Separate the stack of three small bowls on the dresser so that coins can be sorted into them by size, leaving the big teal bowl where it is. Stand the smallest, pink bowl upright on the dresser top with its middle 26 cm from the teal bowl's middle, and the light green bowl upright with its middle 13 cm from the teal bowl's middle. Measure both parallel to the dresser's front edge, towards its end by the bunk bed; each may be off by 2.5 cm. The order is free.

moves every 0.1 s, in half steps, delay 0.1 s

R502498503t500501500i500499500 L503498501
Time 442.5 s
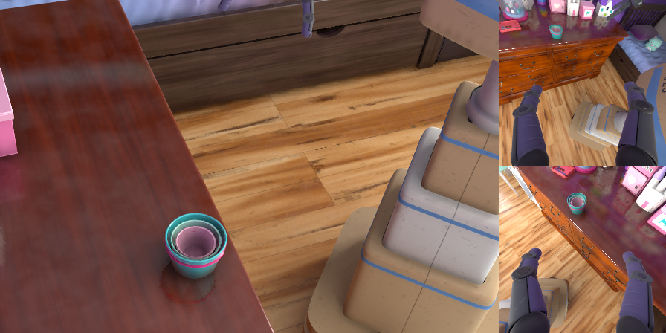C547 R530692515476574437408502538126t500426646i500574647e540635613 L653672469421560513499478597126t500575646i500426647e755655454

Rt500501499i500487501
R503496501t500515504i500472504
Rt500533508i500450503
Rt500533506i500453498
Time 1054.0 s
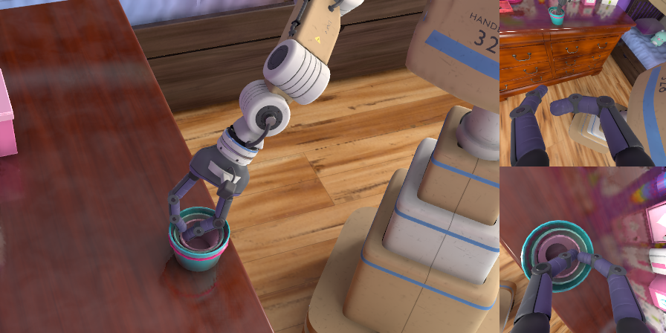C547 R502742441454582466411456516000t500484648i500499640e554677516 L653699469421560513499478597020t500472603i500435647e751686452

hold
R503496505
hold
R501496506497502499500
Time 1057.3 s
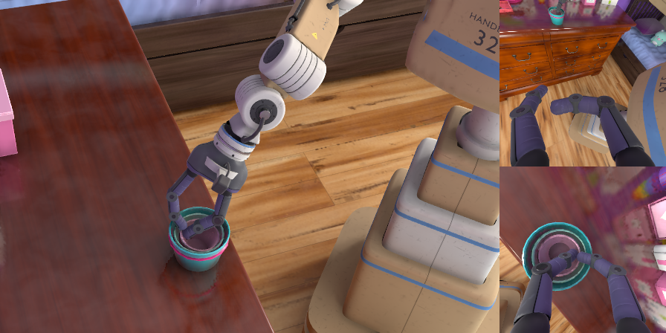C547 R502741442457584465410463521000t500484648i500499639e554677516 L653699470421560513499478597020t500471605i500435647e751686452

R501494506498502497500
R501494506495504496500 Lt500500498
Lt500500497
R502494508498502497500
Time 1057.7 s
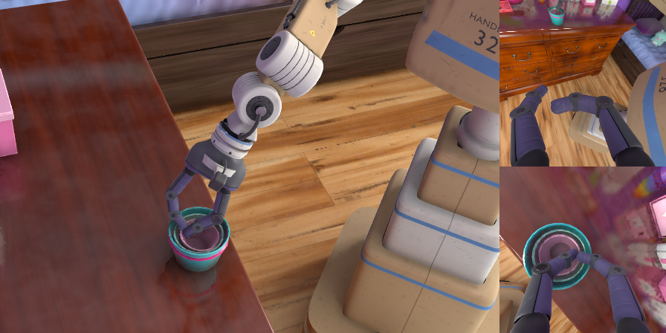C547 R502741442459584465409466524000t500484648i500499639e554676517 L653699470421560513499478597020t500471604i500435647e751686452

R502494508498502497500
hold
Lt500500501
Lt500500502
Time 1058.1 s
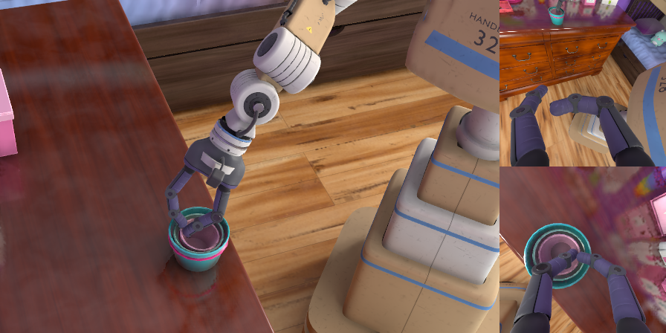C547 R502740442460584464409467525000t500484648i500498639e553676517 L653699470421560513499478597020t500471604i500435647e751686452

Lt500500502
R503498505499500498500 Lt500500502
R503496505498502497500
R501494506498502497500
R502494508497502495500 Lt500500498
R502496508497502495500
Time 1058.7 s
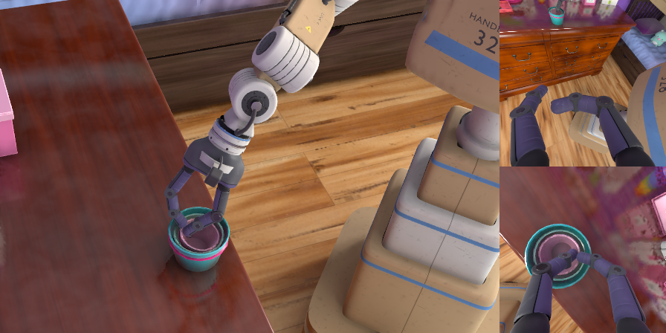C547 R502740442462585464408470526000t500484648i500498639e553676517 L653699470421560513499478597020t500471605i500435647e751686452

R502496508497502495500
R503496505497504495500
R503494505497504495500 Lt500500501
R504494507497502495500
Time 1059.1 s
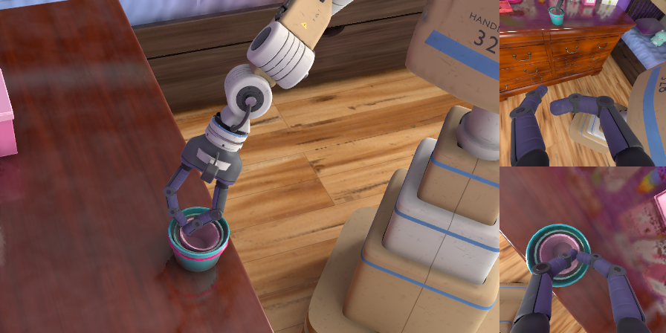C547 R502740442465586463408474529000t500484648i500498639e553676517 L653699470421560513499478597020t500471603i500435647e751686452

R502494508496502498500 Lt500500502
R502496508496502498500 Lt500500501
hold
Lt500500498
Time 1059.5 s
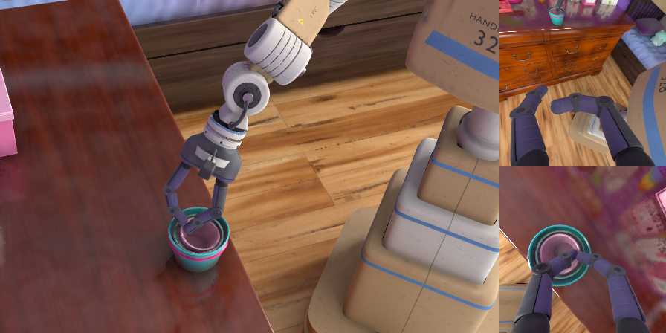C547 R502739442466586461408478531000t500484648i500498639e551676519 L653699470421560513499478597020t500471605i500435647e751686452

hold
hold
R503496505499500498500
R503494505498502497500 Lt500500501
R503494505498502497500
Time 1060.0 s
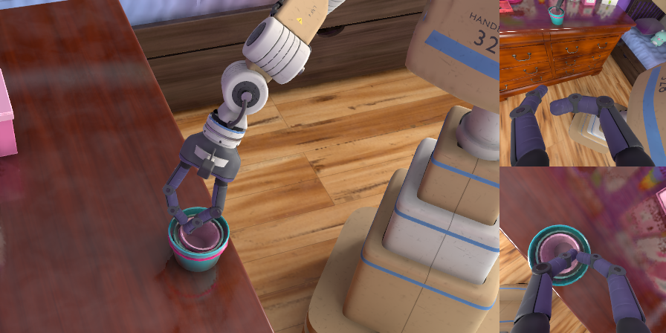C547 R502739442467586461407479531000t500484648i500498639e552676518 L653699470421560513499478597020t500471603i500435647e751686452

R502494508498502497500 Lt500500502
R502496508498502497500
R501496506497504495500
R503494505
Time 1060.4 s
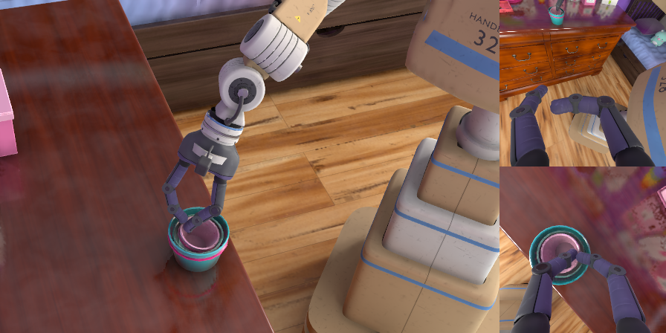C547 R502738443469586460407482533000t500484648i500498638e552676518 L653699470421560513499478597020t500471605i500435647e751686452

R504494507498502497500 Lt500500498
R502494508497502495500 Lt500500497
R502496508495502496500
R504496507496502498500t500510496e496500505
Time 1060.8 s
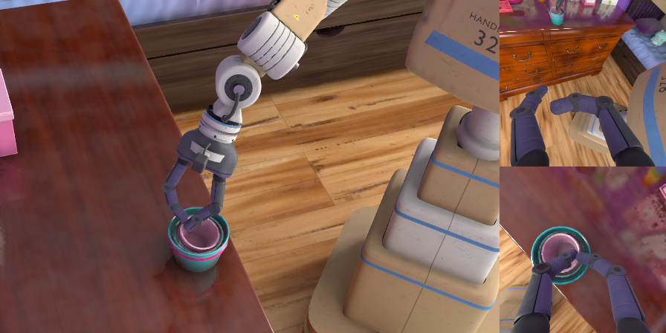C547 R501738443471587459407486535000t500484648i500497638e551676519 L653699470421560513499478597020t500471603i500435647e751686452

R502494508498502497500e502500499 Lt500500501
Re509502495
Rt500511496 Lt500500502
Lt500500502
